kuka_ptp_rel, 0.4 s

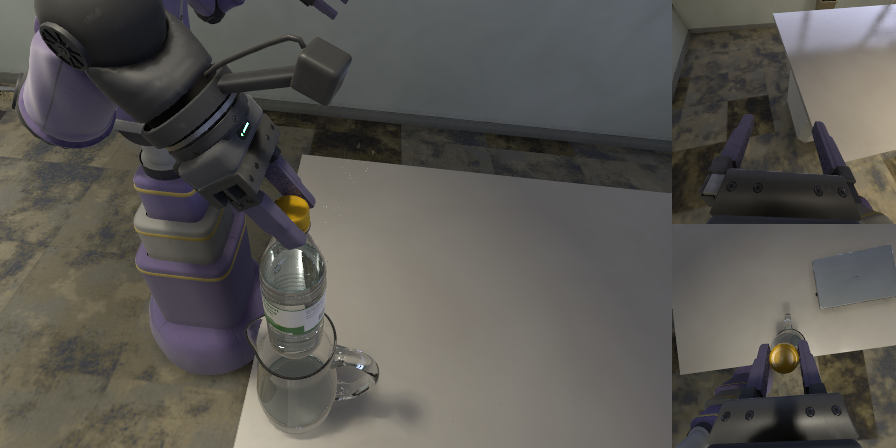R joints 89 69 -27 57 -116 100 -20, 386 -490 431, 59 -3 -81, -5 -100 0, 31. L joints -5 43 30 138 -124 70 1, 360 258 311, 86 -20 -46, -27 -96 -8, 68. Torso joints 390. Camera 427 -712 678, -2 66 -75, 99 9 6

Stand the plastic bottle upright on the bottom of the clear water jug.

R: PTP_REL {A1 -26.31, A2 9.37, A3 4.26, A4 9.74, A5 14.91, A6 -15.22, A7 3.99}
R: GRIP(25.1)
